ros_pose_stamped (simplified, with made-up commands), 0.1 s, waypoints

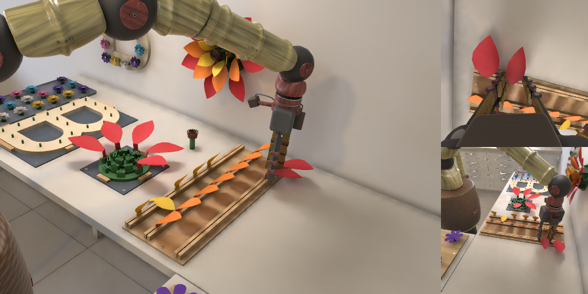R 786 -172 52, -7 2 -100, -85 -52 5, 37. Base. Camera 53 -737 647, 59 62 -51, 74 -66 6
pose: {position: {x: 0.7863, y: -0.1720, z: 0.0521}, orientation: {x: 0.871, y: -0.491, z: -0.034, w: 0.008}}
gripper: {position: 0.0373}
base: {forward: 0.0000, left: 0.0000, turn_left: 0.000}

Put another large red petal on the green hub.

pose: {position: {x: 0.7860, y: -0.1722, z: 0.0911}, orientation: {x: 0.872, y: -0.489, z: -0.027, w: 0.006}}
gripper: {position: 0.0364}
base: {forward: 0.0004, left: 0.0005, turn_left: 0.000}
